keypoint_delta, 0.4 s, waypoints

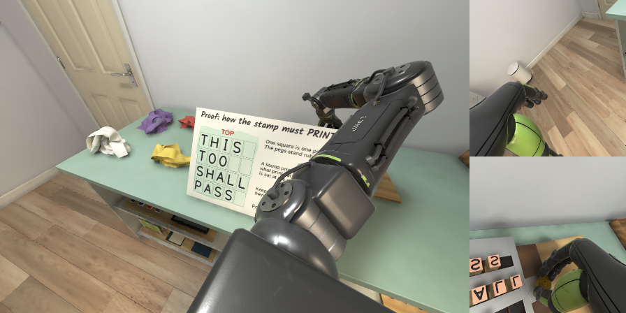R 416 408 628, -1 100 -1, 94 1 35, 14, tips 19 31 124, 23 60 125, 6 62 126, -10 43 56, -22 41 51. L -571 240 -69, 0 100 0, 87 0 -50, 96, tips 15 12 123, 21 -106 124, 4 -106 125, -13 -107 122, -28 -104 102. Base. Head -60 40. Camera 465, 0 65 76, 100 0 0

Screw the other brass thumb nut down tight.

R500498500496501498504501501t500497500i500503500m500503500r500499500l501499500 L500500500 B500500500 E501500
